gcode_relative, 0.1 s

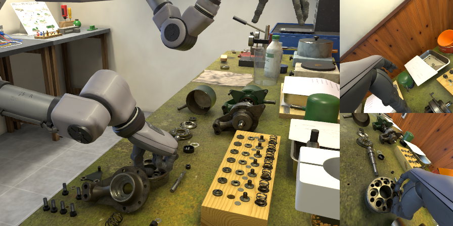R 361 -313 25, -4 0 -100, 74 67 -3, 3, tips 15 35 109, 22 62 109, 5 45 63, -12 43 56, -28 40 51. L 549 72 321, 0 0 -100, -100 0 0, 96, tips 15 12 123, 26 -105 124, 5 -106 125, -16 -106 122, -40 -102 103. Base. Camera 620 -889 405, -34 87 -35, 93 37 0

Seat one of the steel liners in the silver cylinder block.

T1 G91 G1 X0.1 Y0.0 Z1.7 A0.0 B0.0 C0.0 S7.1
T1 M100 (thumb) 0.0 -2.0 -0.1
T1 M100 (index) 0.0 2.0 0.0
